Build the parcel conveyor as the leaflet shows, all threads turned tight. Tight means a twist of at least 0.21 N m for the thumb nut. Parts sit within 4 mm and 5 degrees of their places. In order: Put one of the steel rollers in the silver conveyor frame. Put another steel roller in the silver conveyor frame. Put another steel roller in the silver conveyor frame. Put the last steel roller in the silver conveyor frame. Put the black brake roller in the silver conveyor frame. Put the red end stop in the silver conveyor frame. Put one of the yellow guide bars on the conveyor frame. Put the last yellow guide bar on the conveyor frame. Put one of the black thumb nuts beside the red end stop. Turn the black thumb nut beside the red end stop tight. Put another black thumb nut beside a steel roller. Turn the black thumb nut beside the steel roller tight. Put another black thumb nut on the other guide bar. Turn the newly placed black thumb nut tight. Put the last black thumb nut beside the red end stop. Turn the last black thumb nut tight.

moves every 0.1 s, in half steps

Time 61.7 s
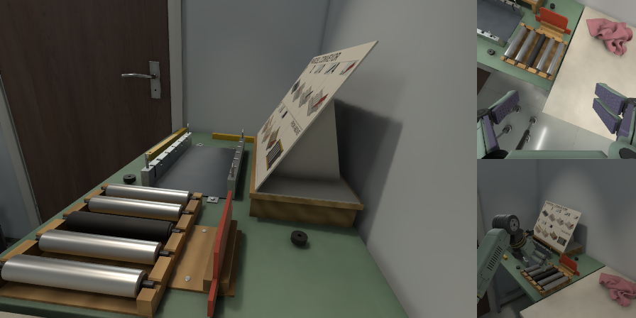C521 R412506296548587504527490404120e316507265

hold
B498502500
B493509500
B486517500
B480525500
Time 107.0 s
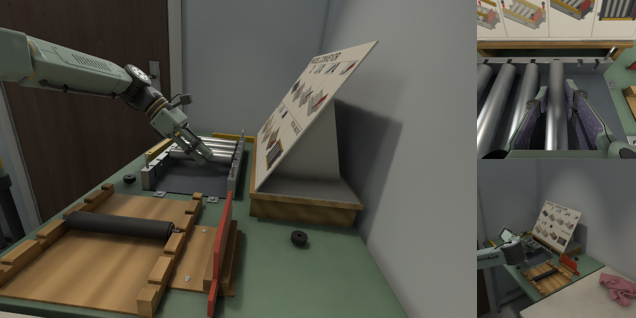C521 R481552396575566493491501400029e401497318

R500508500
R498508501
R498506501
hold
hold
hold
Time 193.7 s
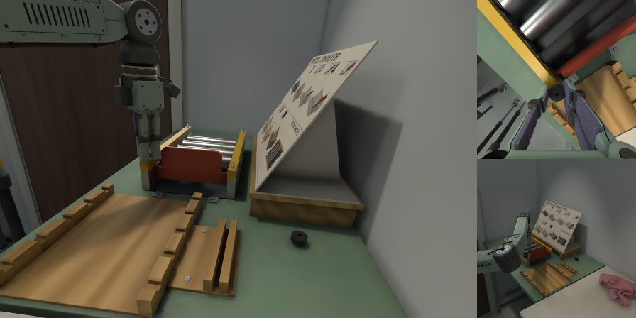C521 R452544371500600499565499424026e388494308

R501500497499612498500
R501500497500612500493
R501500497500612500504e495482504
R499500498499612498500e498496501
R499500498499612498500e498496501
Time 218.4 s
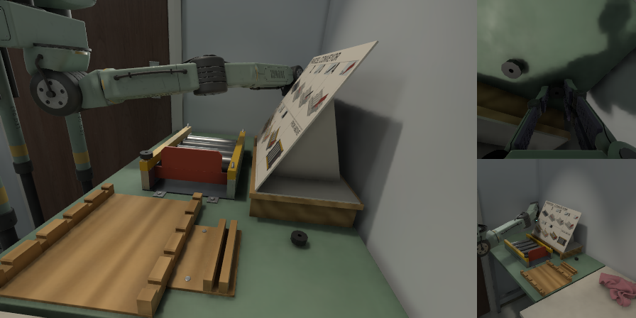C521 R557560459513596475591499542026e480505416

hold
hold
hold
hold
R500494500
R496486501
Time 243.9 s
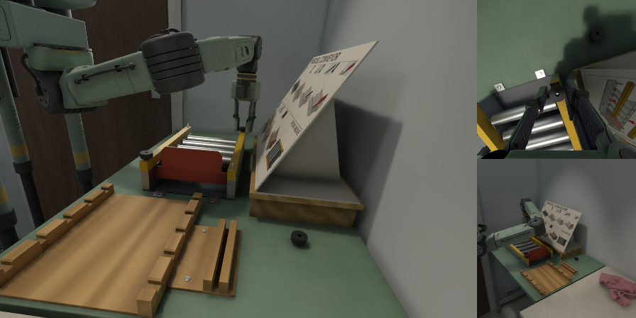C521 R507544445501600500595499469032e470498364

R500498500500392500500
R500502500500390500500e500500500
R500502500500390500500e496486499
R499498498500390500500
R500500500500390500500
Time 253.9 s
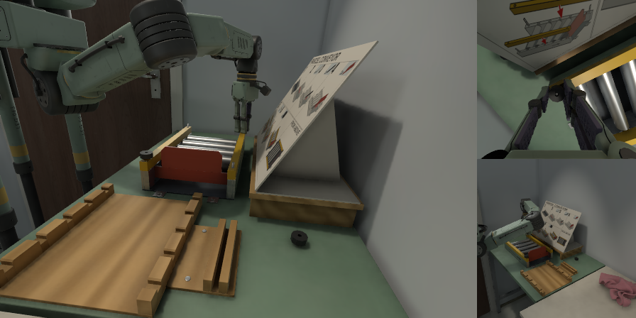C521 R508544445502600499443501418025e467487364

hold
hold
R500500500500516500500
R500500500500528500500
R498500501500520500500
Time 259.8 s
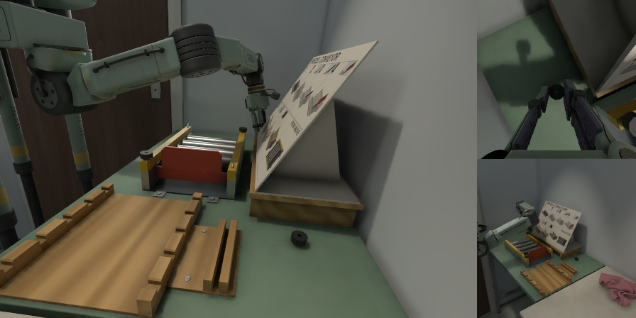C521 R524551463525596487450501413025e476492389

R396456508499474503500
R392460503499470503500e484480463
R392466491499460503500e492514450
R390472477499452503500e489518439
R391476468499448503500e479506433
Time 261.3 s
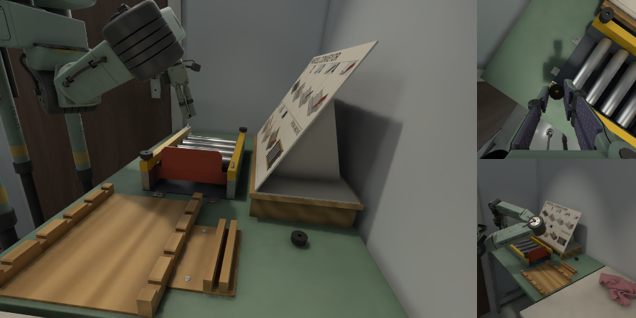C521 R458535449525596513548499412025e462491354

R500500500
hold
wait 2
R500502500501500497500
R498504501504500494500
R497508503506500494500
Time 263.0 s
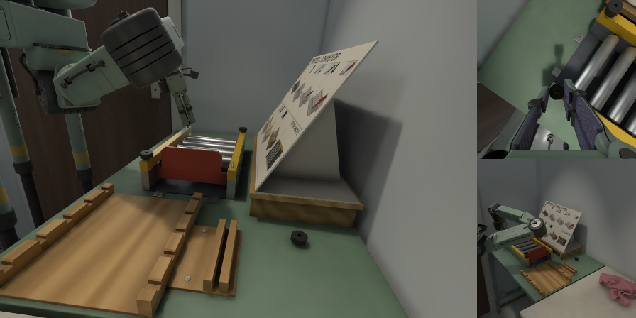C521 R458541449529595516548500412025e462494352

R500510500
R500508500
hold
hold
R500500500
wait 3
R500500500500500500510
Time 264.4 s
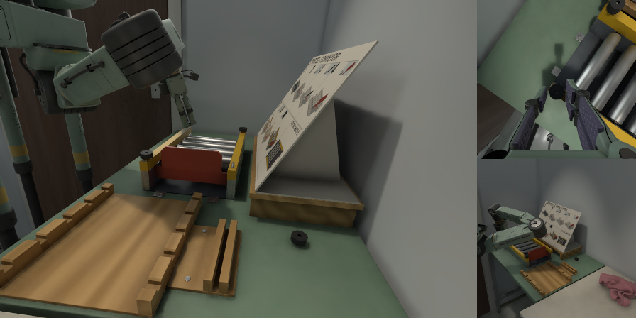C521 R458542449527595515548500412033e462494352

R503504501490500516500
R503502501489500518500
R503502501490500520500
R503504501488500521500
R503504501488500521500
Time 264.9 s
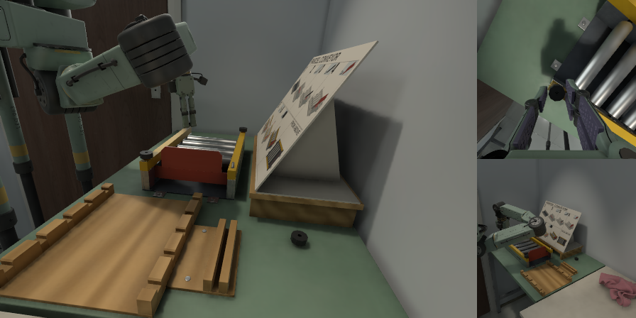C521 R459543449509599505548500412033e465494357

R503502501489500518500
R501502502492500515500
hold
hold
hold
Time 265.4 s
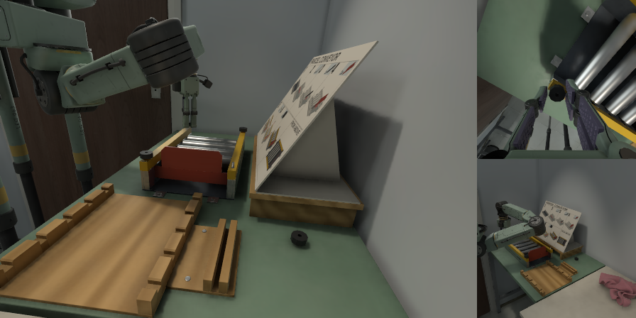C521 R459543450500600500548500412033e467495361

R502500499500546500487
R502500499500592500500e480458492
R499500498500610500500e480458496
R500500500500608500500e491480499
R500500500500612500500e494486500
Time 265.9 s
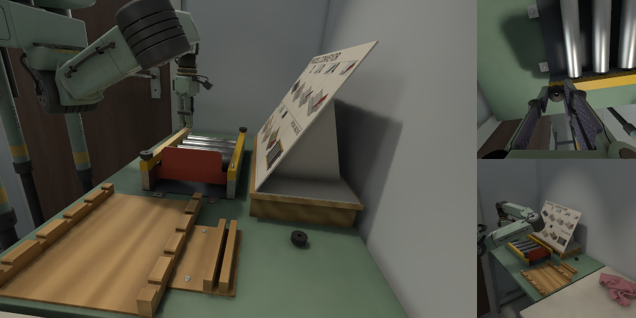C521 R459543449500600500465500406025e464487360

R500500500500594500506e500500500
R500500500500516500500e511526503
R500500500500434500500
R500502500500398500500
R500500500500390500500
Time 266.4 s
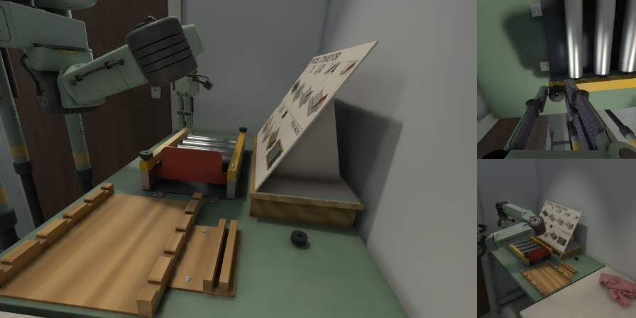C521 R459543449500600500490500401032e467494360

R499500498500388500500e510524505
R500500500500388500500e501498502
R500500500500392500500e501500502
R500500500500390500500e501502502
R500502500500388500500e502506499
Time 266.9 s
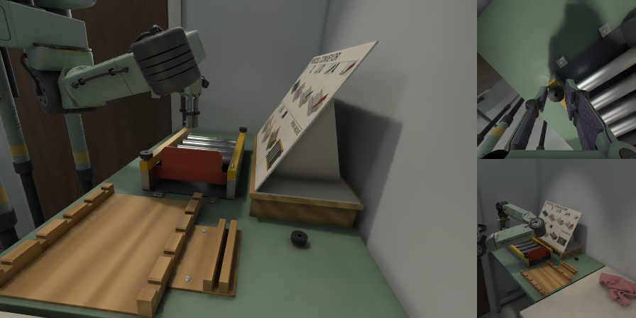C521 R459543449500600500581500441032e468498361

R500500500500388500500e498494501
R500500500500390500500e501502504
R500500500500390500500e500498500
R500500500500392500500e500500500
R500500500500388500500e497494499
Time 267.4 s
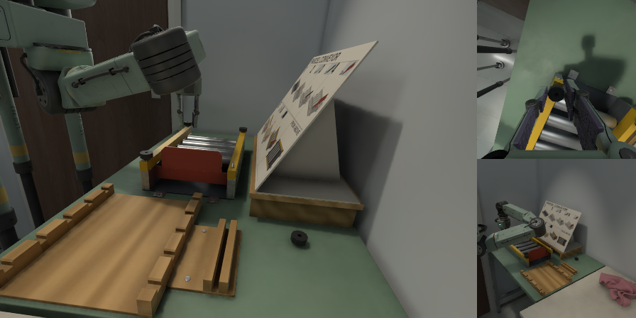C521 R459544449500600500592500540032e468498361

R500500500500388500500e497494499
R500500500500390500500e500500500
R500500500500390500500e500500500
R500500500500390500500e503506501
R500500500500392500500e497494499
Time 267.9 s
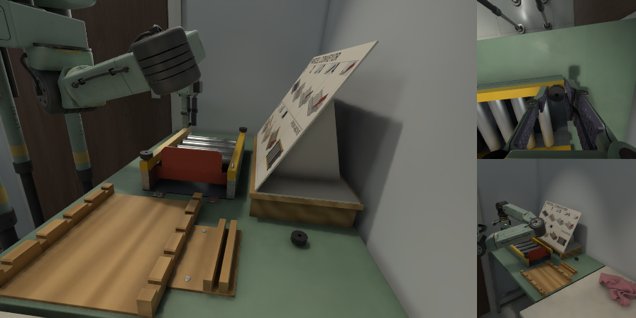C521 R459544449500600500512500599032e468498361

R500500500500390500500e503506501
R500500500500390500500e500502500
R500500500500390500500e501502502
R500500500500390500500e498496501
R500500500500398500500
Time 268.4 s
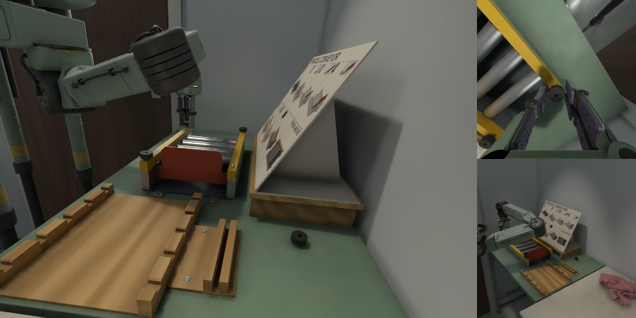C521 R459543449500600500428500569032e468498361

R500500500500434500500
hold
hold
hold
R500500500500546500488e488468495
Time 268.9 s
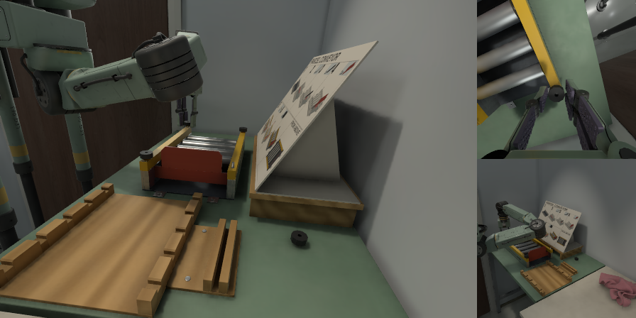C521 R459544450500600500413500549032e469501362

R500500500500592500500
R499500498500610500500
R500500500500612500500
R500500500500610500500e484466497
R500500500500612500500e491482499
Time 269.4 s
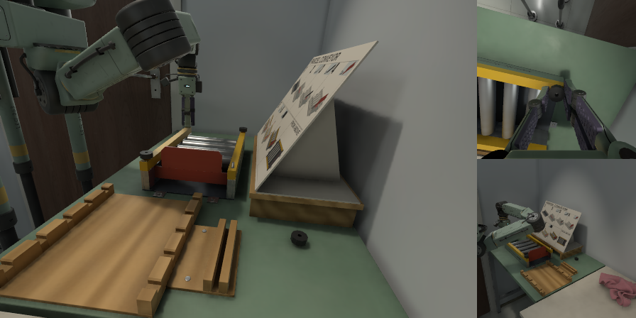C521 R459544449501600500497500600025e464488359

R500500500500610500494e500500500
R500500500500608500500e500500500
R500500500500612500500e500500500
R500500500500612500500e502504499
R500500500500608500500e498496501
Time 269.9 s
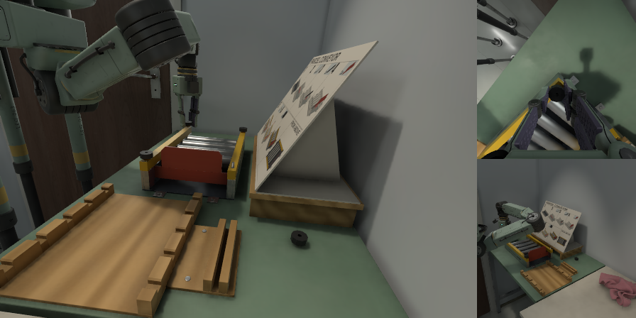C521 R459544449500600500584500554025e464488359

R500500500500610500500e500500500
R500500500500610500500e500500500
R500500500500610500500e500500500
R500500500500612500500e500502500
R500500500500612500500e498496501
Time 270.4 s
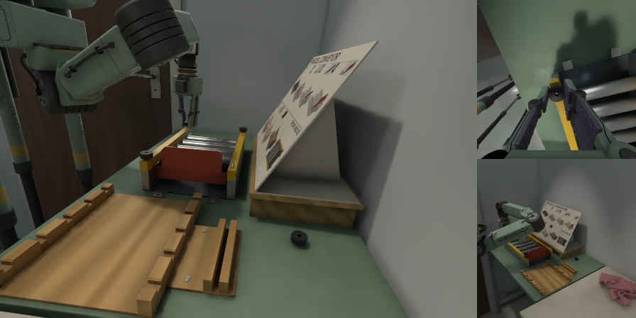C521 R459544449500600500589500455025e464487359

R500500500500610500500e502504499
R502500499500610500500e500500500
R502500499500610500500e498498501
R502500499499610498500e501502502
R502500499500610500500e498496501
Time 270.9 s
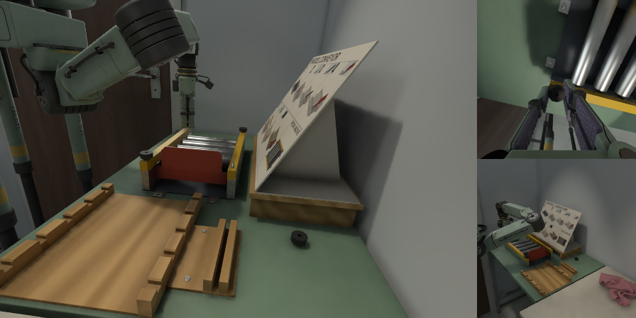C521 R459544449500600500507500400025e464487359

R502500499500612500500e500500500
R502500499500612500500e499500498
R501500497500596500510e503508501
R499500498497520499507e514524504
R500500500498436501500
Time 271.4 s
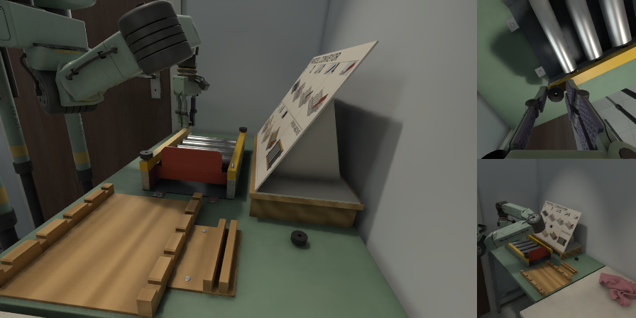C521 R459544449501600500452500412032e465490360

R501500502500398500500
R500500500500390500500
R500500500500390500500e509522503
R500500500500388500500e500500500
R500500500500390500500e499496503
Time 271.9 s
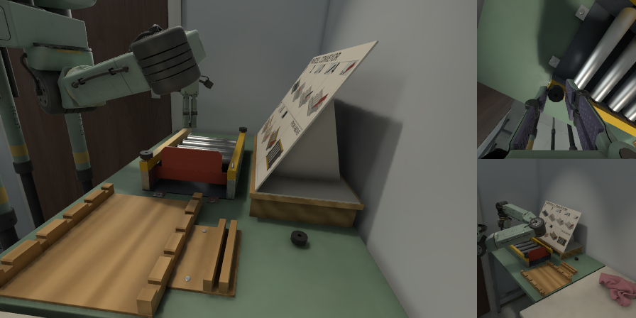C521 R459543449501600500551500414032e468497361

R498500501500392500500e497494499
R500500500500390500500e502506499
R500500500500390500500e500500500
R500500500500390500500e500500500
R500500500500390500500e497494499
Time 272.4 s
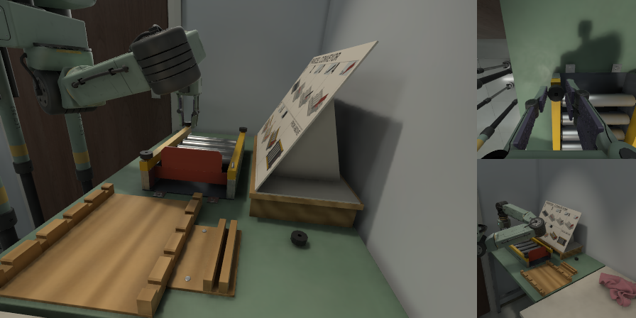C521 R459543449501600500600499500032e468498361

R500500500500390500500e501502502
R500500500500390500500e501502502
R500500500500390500500e498496501
R500500500500388500500e501502502
R500500500500390500500e501502502
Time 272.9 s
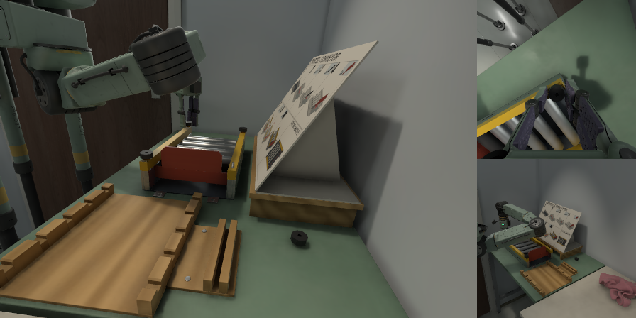C521 R459544449501600500550500586032e468498361

R500500500500390500500e502506499
R500500500498392501500e499494498
R500500500498388501500e500496500
R500500500500390500500e497494499
R500500500500392500500e502506499
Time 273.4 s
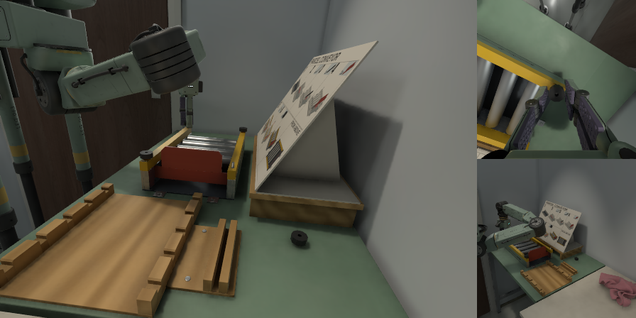C521 R459543449500600500452500588032e468497361

R500500500500390500500e501500502
R500500500500398500500
R500500500500436500500
R500502500500476500500
hold
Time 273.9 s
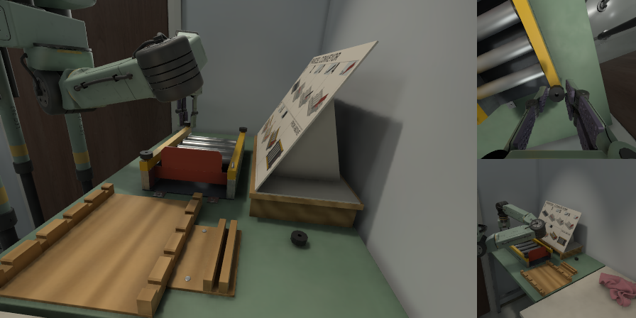C521 R459544449500600500411500545032e470501362

hold
R500500500500548500488
R500500500500594500500e480450490
R500498500500610500500
R498500501500610500500
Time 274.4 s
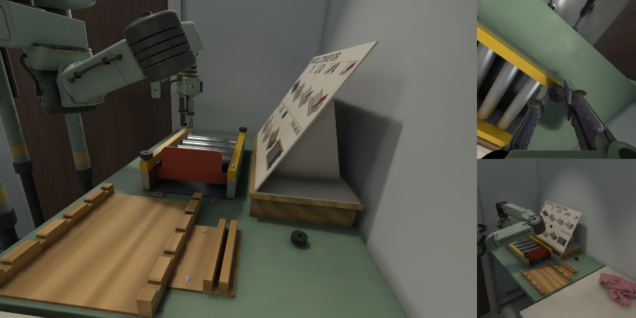C521 R459544449501600500456501590025e466492360

R500500500500610500500e484466495
R500500500500612500493e491482497
R500500500500610500504e499500498
R500500500500610500500e500500500
R500500500500612500500e500500500
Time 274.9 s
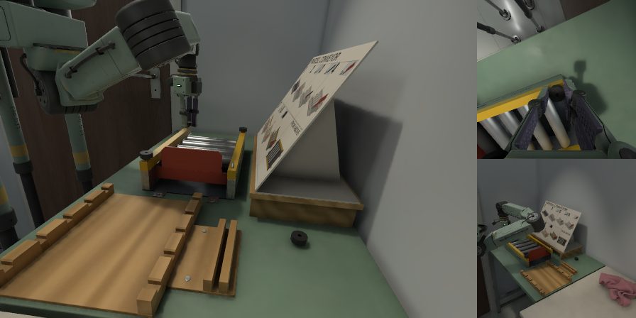C521 R459544449500600500546500589025e464488359

R501500502500612500500e502504499
R501500502500610500500e500498500
R501500502499610498500e502502499
R500500500499608498500e496492499
R502500499500610500500e497496499
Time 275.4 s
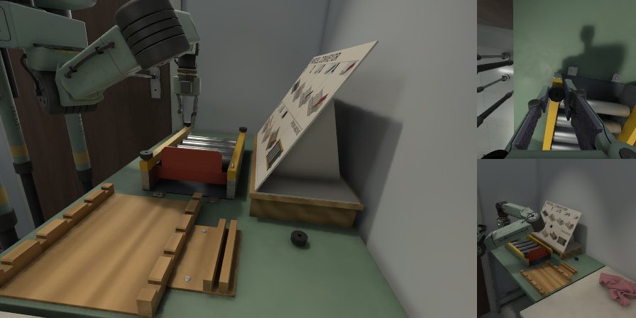C521 R459544449500600500600500495025e464487360

R502500499500612500500e497494499
R502500499499612498500e500498500
R502500499499612498500e504510501
R502500499499612498500e498496501
R502498499499608498500e498494501
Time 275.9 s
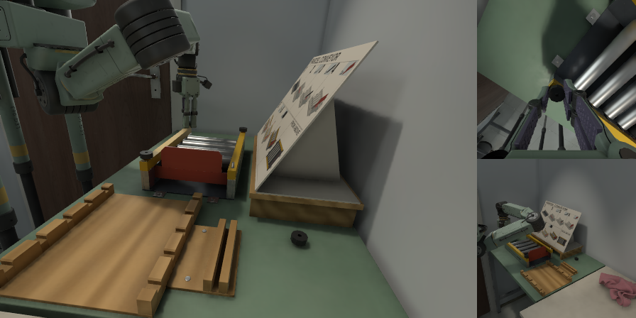C521 R459544450500600500546500411025e464487359

R502498499500608500500e504508501
R501498497500612500500e500502500
R501498497499610498500e496492501
R501498497497610499500e495488497
R501498497500594500510e503506501
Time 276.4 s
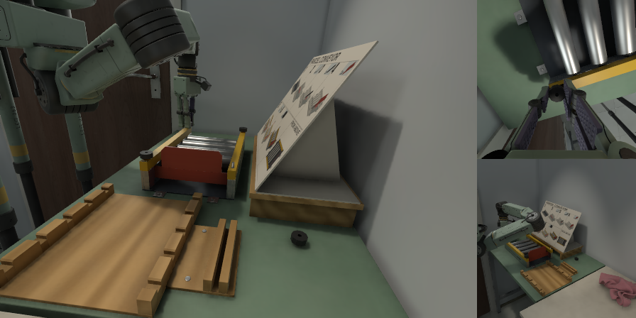C521 R459544450500600500457500410025e464487359

R499498498500520500507e516534503
R499498498498438501500
R500502500498398501500
R500502500500390500500e515536508
R500500500500388500500e509522501
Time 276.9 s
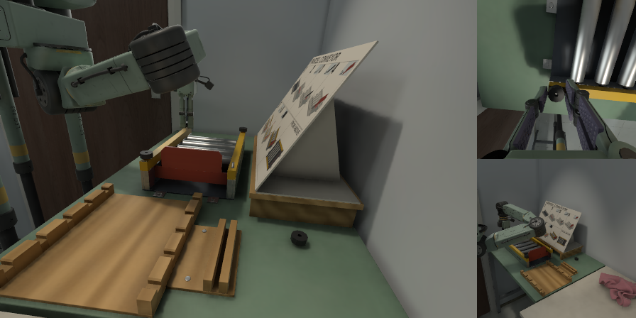C521 R459544449500600500511500401032e468497361

R500500500500390500500e503506501
R500500500500388500500e501502504
R500500500500388500500e497492499
R500500500500392500500e501500502
R500500500500388500500e500500500
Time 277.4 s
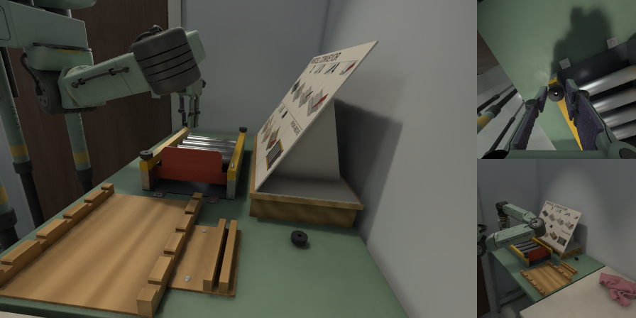C521 R459544449500600500591500459032e468498361

R500500500500390500500e500502500
R500500500500390500500e497494499
R498500501500392500500e497492499
R500500500500390500500e500500500
R500500500500390500500e502506499
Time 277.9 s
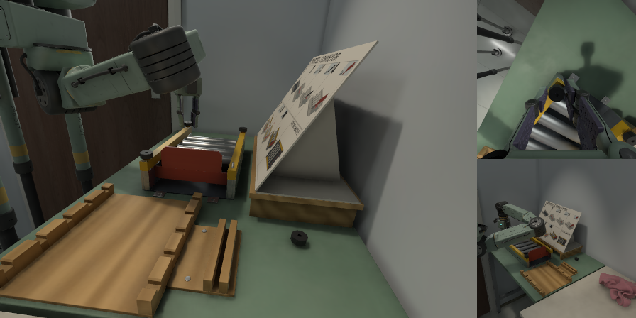C521 R459544449501600500582500558032e468497361

R500500500500388500500e503506501
R500500500500390500500e497494499
R500500500500390500500e501504502
R500500500500388500500e498496501
R500500500500392500500e500500500
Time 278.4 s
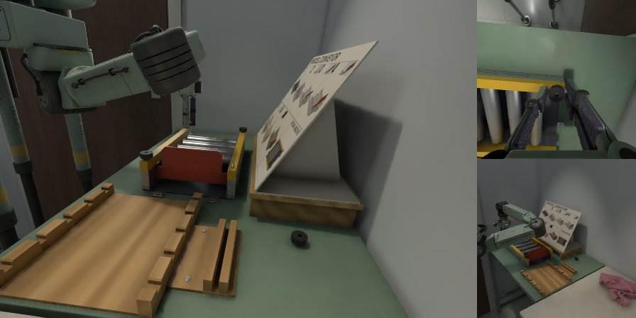C521 R459544449501600500501500600032e468498361

R500500500498392501500e500496500
R500500500498392501500e503504503
R500500500500392500500e500500500
R500500500500396500500
R500500500500434500500
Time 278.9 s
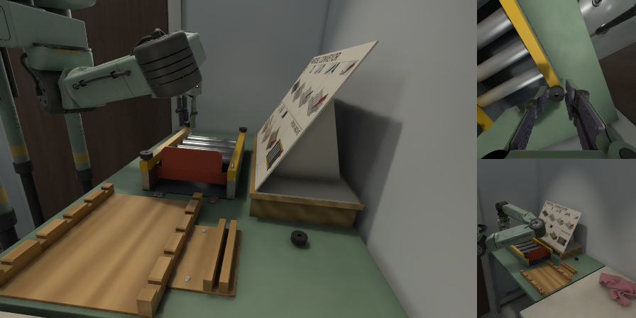C521 R459544449501600500413501549032e469499361

R500500500500476500500
hold
R500500500
R500500500500508500488
R500500500500548500500
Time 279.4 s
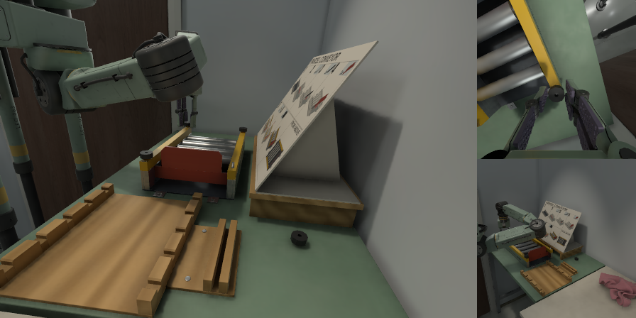C521 R459544449501600500412501547032e470501362

R500500500500588500500e482454489
R500500500500608500500
R500500500500608500500
R500500500500608500500
R500500500500610500493e488478495
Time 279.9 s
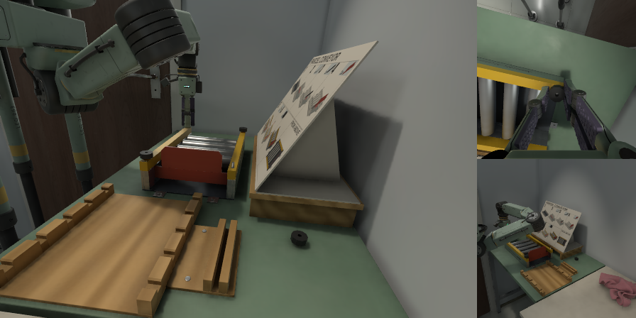C521 R459544449500600499497501600025e464487360

R500500500502610499504e499504498
R500500500500610500500e500500500
R501500502500610500500e502502499
R501500502500608500500e499500498
R500500500500608500500e500500500
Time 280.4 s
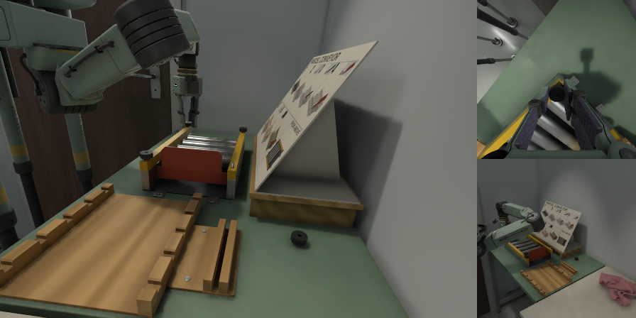C521 R459544449500600500584500554025e464487359

R500500500499612498500e502502499
R502500499499610498500e498496501
R502500499499610498500e500500500
R502500499499610498500e499498498
R502500499499612498500e500498500
